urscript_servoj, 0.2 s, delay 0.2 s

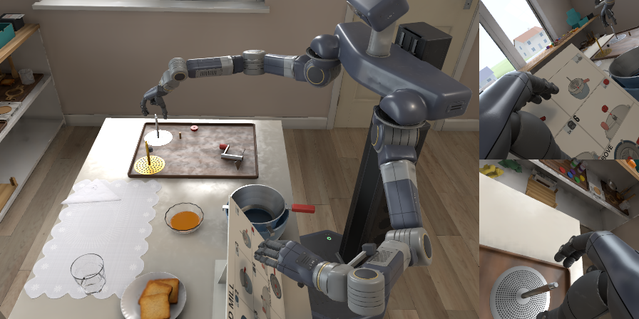R joints 54 79 -80 51 52 -61 40, 640 -514 124, -1 0 -100, 79 -61 0, 69, tips 15 4 125, 23 88 125, 6 89 126, -10 40 67, -22 39 60. L joints 69 61 -38 60 105 -104 -65, 473 407 221, 15 -48 -87, -51 72 -48, 96, tips 15 12 123, 21 -106 124, 4 -106 125, -13 -107 122, -28 -104 102. Torso joints 515. Base. Camera 771 953 992, -25 -75 -61, -95 31 2
servoj([0.9348, 1.3786, -1.3976, 0.8978, 0.9099, -1.0673, 0.7008]) # right
rq_move(72) # right
set_thumb([0.015, 0.004, 0.125]) # right
set_index([0.023, 0.088, 0.125]) # right
set_middle([0.006, 0.089, 0.126]) # right
set_ring([-0.010, 0.040, 0.067]) # right
set_little([-0.022, 0.039, 0.060]) # right
servoj([1.2001, 1.0582, -0.6658, 1.0513, 1.8260, -1.8091, -1.1288]) # left
rq_move(0) # left
set_thumb([0.015, 0.012, 0.123]) # left
set_index([0.021, -0.106, 0.124]) # left
set_middle([0.004, -0.106, 0.125]) # left
set_ring([-0.013, -0.107, 0.122]) # left
set_little([-0.028, -0.104, 0.102]) # left
set_torso([0.515])
set_base([0.000, 0.000, 0.0000])

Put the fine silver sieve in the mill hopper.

servoj([0.9345, 1.3526, -1.4318, 0.8879, 0.9019, -1.0244, 0.7200]) # right
rq_move(148) # right
set_thumb([0.015, 0.016, 0.124]) # right
set_index([0.023, 0.069, 0.125]) # right
set_middle([0.006, 0.069, 0.126]) # right
set_little([-0.021, 0.039, 0.060]) # right
servoj([1.2004, 1.0561, -0.6668, 1.0507, 1.8249, -1.8086, -1.1315]) # left
set_torso([0.516])
set_base([0.000, 0.000, -0.0001])
